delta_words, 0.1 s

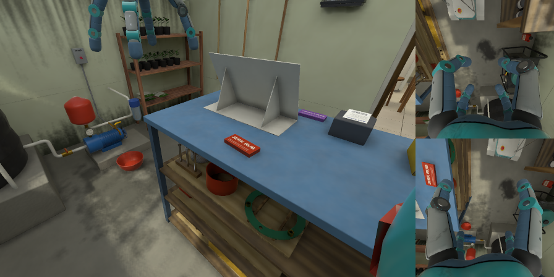R -95 26 318, 0 100 1, -99 0 -12, 126, tips 0 -73 123, 73 0 123, 0 73 123, -73 0 123. L -385 84 12, 0 100 -1, -5 -1 -100, 64, tips 0 39 123, 39 0 123, 0 -39 123, -38 0 123. Base. Head -42 32. Camera 382, 0 53 85, 100 0 0

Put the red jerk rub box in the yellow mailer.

R right 17 down 17 away 20 cw 1t500500501i500500500m500500500r500500500 L right 0 open 1t500500500i500500500m500500500r500500500 B500500500 E501500
